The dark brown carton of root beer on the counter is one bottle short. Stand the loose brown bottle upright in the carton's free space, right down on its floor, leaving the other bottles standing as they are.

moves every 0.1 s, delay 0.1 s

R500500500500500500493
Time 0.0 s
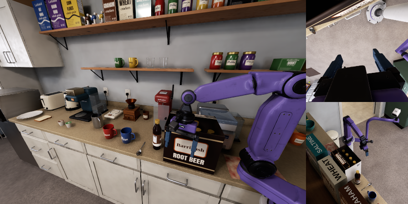C521 R524587334491599489588502452094e592515322

R499495504503500499500
R498486510507499498483
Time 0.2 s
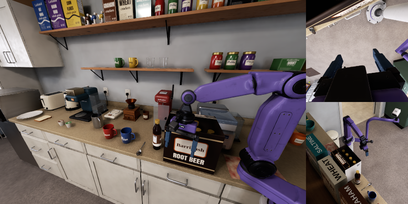C521 R524586335492599490588503452092e592515322

R496479516512498497500
R495474521515498496488
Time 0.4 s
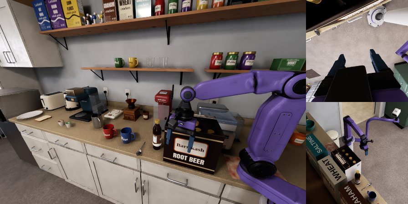C521 R523581338494600499588505454077e591515321

R494472523516498497500
R493472524517497498489
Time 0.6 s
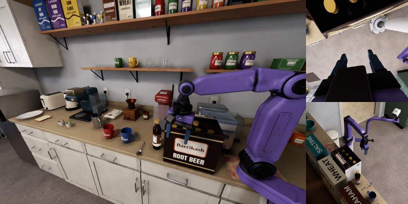C521 R522575343497599511589508456065e589515321

R492473525517497499500
R491474526517497501500
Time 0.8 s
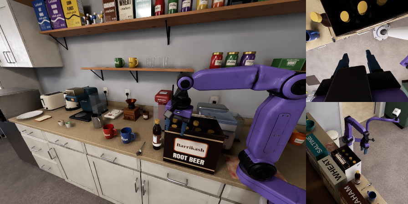C521 R520568349497597524590513459054e588515320

R490477529517496504500
R488480533516495505500
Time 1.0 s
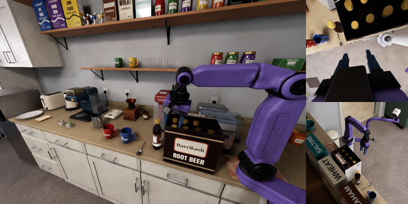C521 R518563355494593536591520464054e587515320

R486485538513494503500
R484492543510495498497
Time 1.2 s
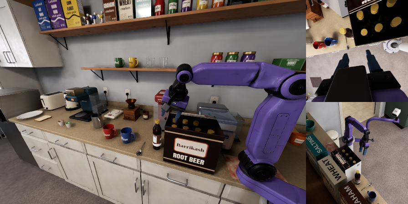C521 R515560364490589545592526471054e586515321

R485501545508496492497
R488508542505497487497
